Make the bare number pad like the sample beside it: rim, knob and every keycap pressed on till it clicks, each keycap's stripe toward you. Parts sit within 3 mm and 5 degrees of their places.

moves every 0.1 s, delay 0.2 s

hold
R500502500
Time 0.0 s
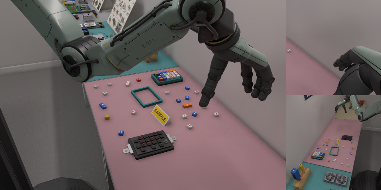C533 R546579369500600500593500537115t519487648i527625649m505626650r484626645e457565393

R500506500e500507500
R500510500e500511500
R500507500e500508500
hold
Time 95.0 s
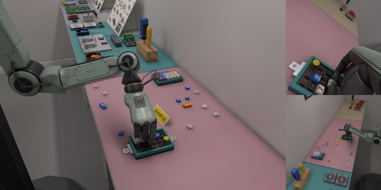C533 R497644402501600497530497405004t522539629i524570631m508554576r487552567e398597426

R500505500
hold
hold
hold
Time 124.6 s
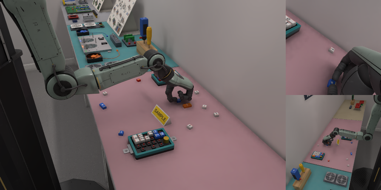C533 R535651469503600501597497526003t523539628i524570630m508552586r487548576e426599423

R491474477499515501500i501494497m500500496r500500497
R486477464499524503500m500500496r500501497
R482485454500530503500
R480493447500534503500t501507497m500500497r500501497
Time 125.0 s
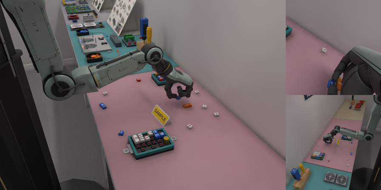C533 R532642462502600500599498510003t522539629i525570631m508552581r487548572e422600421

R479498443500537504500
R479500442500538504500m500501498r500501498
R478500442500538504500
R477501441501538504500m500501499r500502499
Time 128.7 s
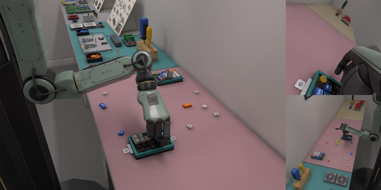C533 R508642400503599490525489404033t520520634i521593635m508552588r487549579e411600418

R501499499t501500500
R504500493t501500500
R506500487
R505501487
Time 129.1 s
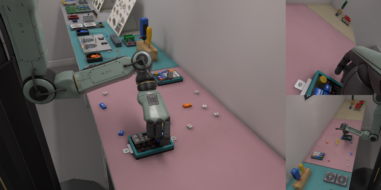C533 R509641400503599490525489404034t520520634i521593635m508552589r487549580e412600418

R504503492
R502505496
R500506499
R500511500
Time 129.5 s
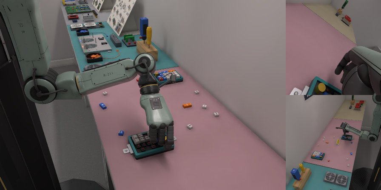C533 R511642395502599490525490404034t521520634i521593635m508552589r487549580e413600418

R500516500
R499516499t502498502
hold
Rt503496504
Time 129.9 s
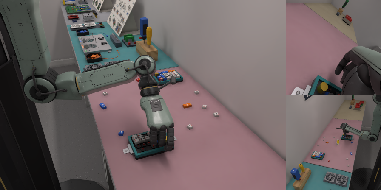C533 R511644396503600491525490404031t519523631i521593635m508552589r487549580e413600418

Rt503495505
Rt504495506
R499509497t503501500i501498496
R499498497t503505498i502494495
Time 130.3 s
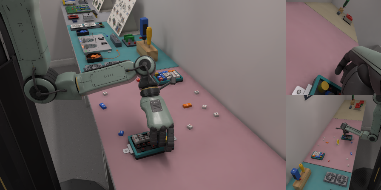C533 R511644396503600492525491404032t519522630i521593635m508552589r487549580e413600418

R501489501498499500500t502509498i502491496
R506485514498493500500t500510499i501490499
R507488529499487500500t500499499i500500499
R508494544500481500500t500494501i499500500
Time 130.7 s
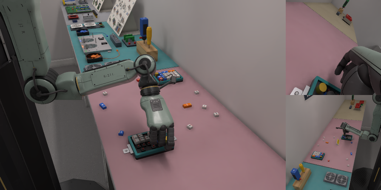C533 R511641396503600491527490404022t522527629i523586630m508552589r487549580e413600418

R507499555501475500500t500495500i500498500
R503501562501472500500t500502500
R496501565502471501500t500505499i500496500
R489500565502471501500t500505499i500498500
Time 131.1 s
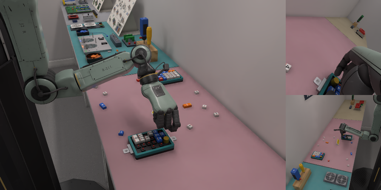C533 R515639417505599491556490418023t522525629i523583630m508552589r487549580e411600417

R481500564502470501500t500504500
R474500562502470501500t500503500
R468500558502470501500t500499500i500499500
R462500554502469502500t500501499i500497499m500500499r500500499
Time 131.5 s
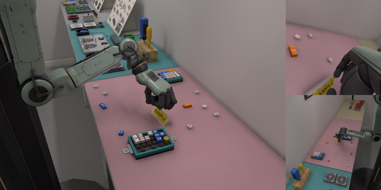C533 R509639446507600494586491450016t522531629i523580630m508552589r487549580e406599412

R455500549502469502500t500501500i500499500m500500501r500499500
R449500543502469502500t500501500i500499500m500500501
R445502537502469503500t500501500i500501500r500500501
R441506530501469503500t500501500i500501500
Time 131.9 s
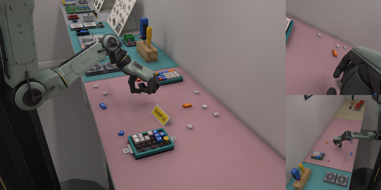C533 R491639470507600498600493494014t522532628i523578630m508552589r487548579e402597401

R440510522501469502500
R444512513501472502500
R452512506501477503500
R466511502501483503500
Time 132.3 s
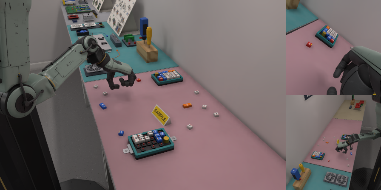C533 R466642482506600500592495540013t522533628i523579630m508552590r487548580e402593386

R478508500501489502500
R490504500
hold
R500500500
